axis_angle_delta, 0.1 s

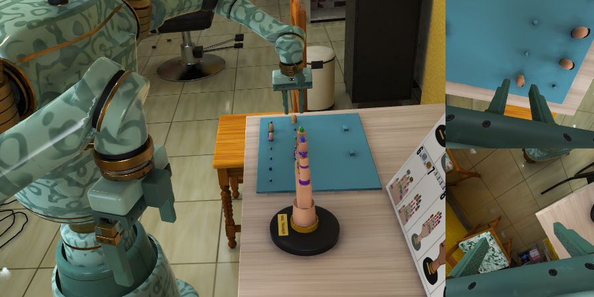R 440 -363 1045, 0 0 -100, 0 100 0, 110. L 422 487 802, 2 0 -100, -96 -27 -2, 33. Base. Camera 741 -744 1463, -36 77 -52, 93 36 -11

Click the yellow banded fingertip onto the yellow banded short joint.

right position: 0.0 0.0 0.0
left position: 0.0 0.0 -0.7
base: 0.0 0.0 0.0
